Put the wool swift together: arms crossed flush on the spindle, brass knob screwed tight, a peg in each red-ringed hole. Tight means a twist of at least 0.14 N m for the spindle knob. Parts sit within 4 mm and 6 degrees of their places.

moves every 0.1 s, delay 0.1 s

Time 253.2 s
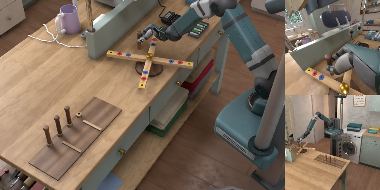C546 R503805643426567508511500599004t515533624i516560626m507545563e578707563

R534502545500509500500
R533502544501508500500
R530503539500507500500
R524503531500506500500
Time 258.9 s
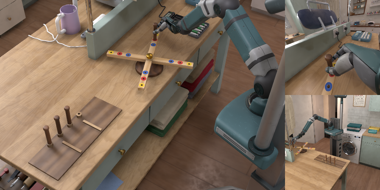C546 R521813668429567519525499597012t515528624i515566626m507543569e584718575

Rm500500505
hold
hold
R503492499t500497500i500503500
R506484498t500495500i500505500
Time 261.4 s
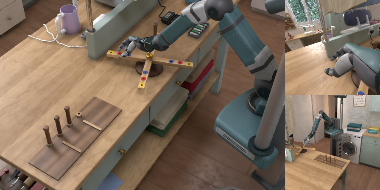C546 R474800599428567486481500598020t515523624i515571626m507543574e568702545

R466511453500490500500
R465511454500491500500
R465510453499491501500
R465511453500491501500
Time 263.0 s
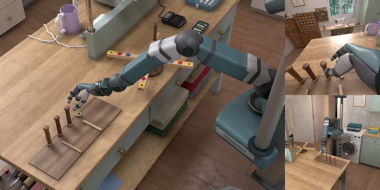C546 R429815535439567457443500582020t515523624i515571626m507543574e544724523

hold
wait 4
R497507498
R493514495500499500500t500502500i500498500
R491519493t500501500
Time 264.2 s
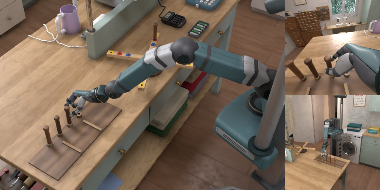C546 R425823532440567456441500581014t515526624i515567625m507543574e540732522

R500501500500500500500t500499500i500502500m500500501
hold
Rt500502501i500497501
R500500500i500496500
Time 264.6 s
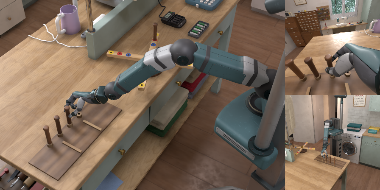C546 R425823532440567456441500581014t515526624i515568625m506543574e540732522

R500501500t500504500i500495500
Rt500505500i500494500
Rt500505500i500495500
Rt500504500i501494500
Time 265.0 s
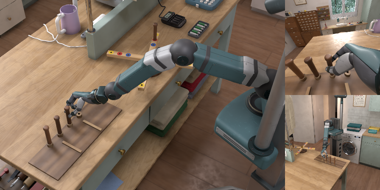C546 R425824532440567456441500581007t515531624i515562626m506543574e540733522

Rt500504499i501495498
Rt501511496i502488495m500500497
Rt502518493i503482492
Rt502520493i503482493m500500497
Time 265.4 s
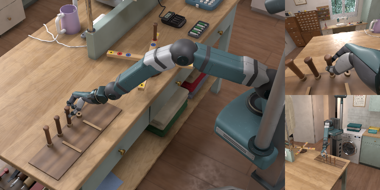C546 R425824532440567456441500581005t515532624i516559625m507543573e540733522

Ri503482493m500500497
Rm500500497
Rm500500497
Rm500500497
hold
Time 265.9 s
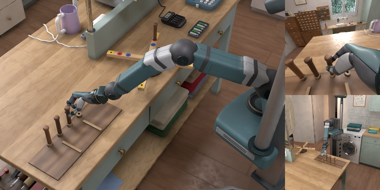C546 R425824532440567456441500581004t515532624i516559625m507544568e540733522

Rm500500497
hold
R500498500m500500497
R500491500
R501483502
R506478511500502500500m500501499
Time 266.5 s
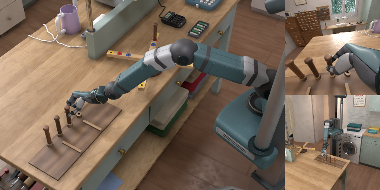C546 R424821532440567456441500581004t515532624i516559625m507544564e541730522

R512479522500503500500
R518485535500506500500
R522491545500507500500
R525495550500508500500
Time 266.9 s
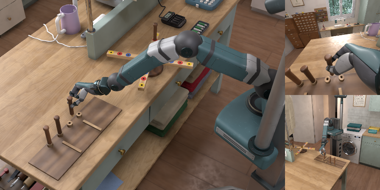C546 R430814542437567460446500584005t515532624i516559625m507545563e545723527

R525495552500508500500
R526496552500509500500
R526496552500509500500
R526496552500509500500
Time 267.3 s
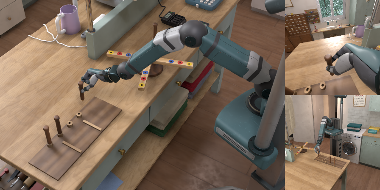C546 R440812563433567467456500590005t515532624i516559625m507545563e550718536

R525495552500509500500
R526496552500509500500
R526496552500509500500
R526495553500509500500
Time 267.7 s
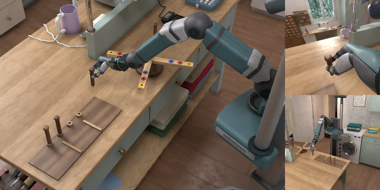C546 R450811584429567476468500595005t515532624i516559625m507545563e555716543

R526495553500509500500
R526496552500509499500
R526496552500508499500
R526496552501508500500
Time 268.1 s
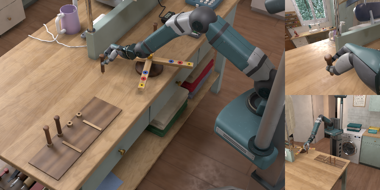C546 R460809605427567485480500598005t515532624i516559625m507545563e560716551

R526496552501509500500
R526496551500509500500
R524495549500508500500
R520496541500507500500
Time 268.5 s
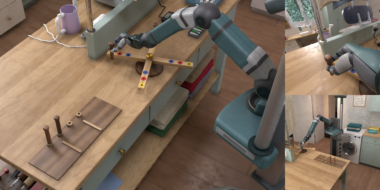C546 R470807626426567494492500600005t515532624i516559625m507545563e565717559

R516497531500505500500
R511499520500503500500
R507499513501502500500
hold
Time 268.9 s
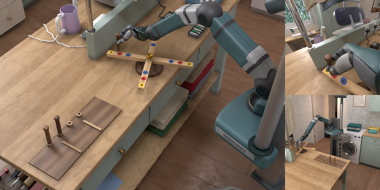C546 R475806638426567498498500600005t515532624i516559625m507545563e567719562

R502499502
hold
hold
R500500500
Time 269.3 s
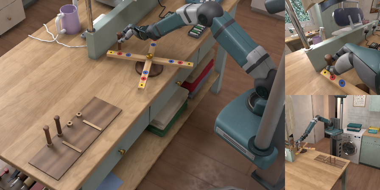C546 R476806639426567499498499600005t515532624i516559625m507545563e567719562

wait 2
R499503499499500500500
R499507499498501500500
R499508499
R500506500499500500500
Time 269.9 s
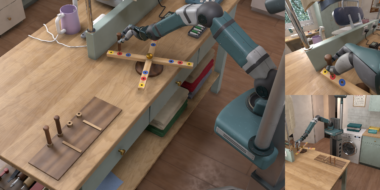C546 R475808639426567498499501600005t515532624i516559625m507545563e566720563

R500505500
R500505500
R500506500
R500506500
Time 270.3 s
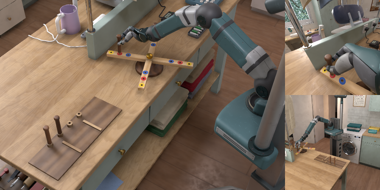C546 R475810638426567498499502600005t515532624i516559625m507545563e566721563

hold
hold
hold
R501504500500500500500t503520493i503483494
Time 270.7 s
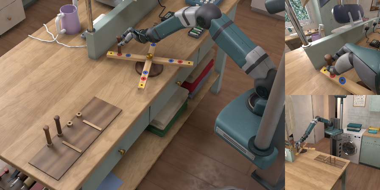C546 R475811638426567498499501600005t515532624i516559625m507545563e565722563

R501507500
R501508500
R500508500
R500508500
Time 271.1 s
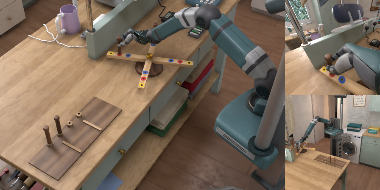C546 R476813638426567498499501600004t516533624i516560625m507545563e565723564

R500507500
hold
R500503500
R500501500
R500499500
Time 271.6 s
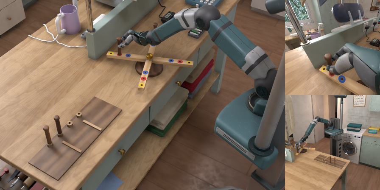C546 R476814639425567498499501600004t517533624i516560625m507545563e565724564

R500497500
R500496500
R500496500
hold
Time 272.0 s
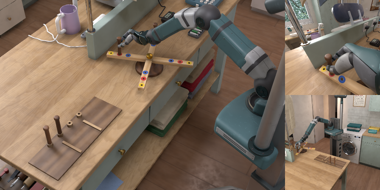C546 R476813638426567498499501600004t516533624i516560626m507545563e565723564

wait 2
Rt501509497i501490497
Rt500499500i500499500
Rt500498500i500502500
Rt500496500i500504500
Rt500497500i500504500
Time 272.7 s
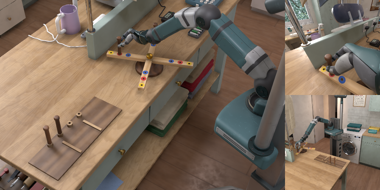C546 R476813638426567498499501600008t516530624i516563626m507545563e565723564

Ri500503500
Ri500502500m500499504
Rt500499500m500500506
Ri499501499m500500506
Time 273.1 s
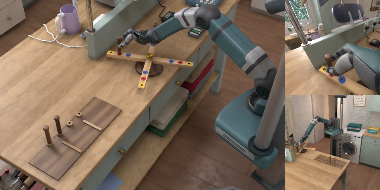C546 R476813638426567498499501600012t516528624i516566626m507544566e565723564

Ri499501500m499500506
Rm499499505
hold
Rm500500502
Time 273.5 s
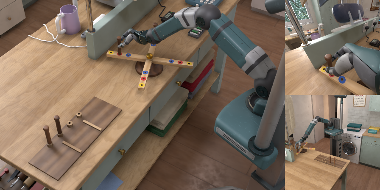C546 R476813638426567498499501600012t515528624i515567626m506543573e565723564

R502496500t500497501i500501500
R505489500500501501500
R508480500t500495500i500504499m500500501
R508473499500501500500
R505465497500500499500
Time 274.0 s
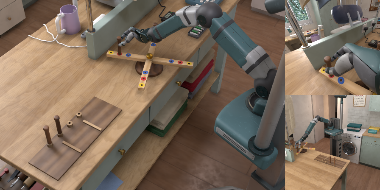C546 R478808638425566499500501600017t515524624i515569625m506543574e568717562

R501457494500499499500i500501500
R493459484500497499500
R484472469500495499500
R477489458500493500500
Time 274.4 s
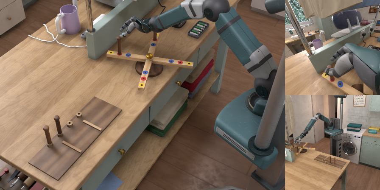C546 R477792634426567497497501600020t515523624i515571625m506543574e571707556

R474502453501492500500
R474509452500491500500
R473511451500491500500
R473511451500491500500
